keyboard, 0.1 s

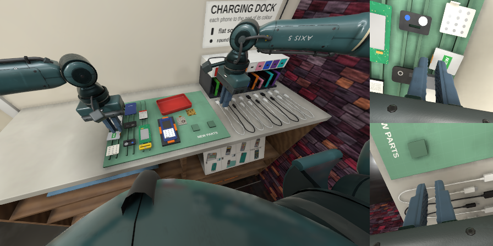R 147 287 370, 0 100 1, -27 -1 96, 12. L -244 337 283, 1 100 0, -96 1 -27, 12. Base. Head -15 47. Camera 394, 0 74 68, 100 0 0

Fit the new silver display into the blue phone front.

-
